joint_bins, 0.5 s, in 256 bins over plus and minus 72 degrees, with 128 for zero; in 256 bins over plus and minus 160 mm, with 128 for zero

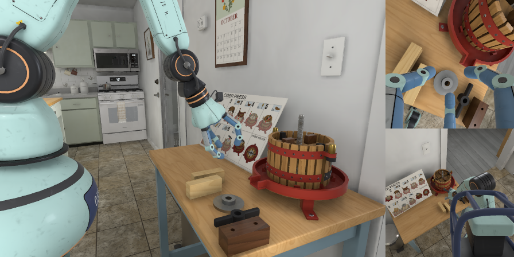R joints 3 21 136 -2 -11 86, 455 -19 156, 49 -2 -87, 5 -100 5, 51, tips 0 -34 147, 29 17 146, -29 17 146. Torso joints 320. Base. Camera 149 -559 351, 35 91 -22, 93 -37 -2

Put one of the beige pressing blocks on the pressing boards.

123 136 139 125 125 134 92 128 128 128 128 128 128 128 128 128 128 128 128 128
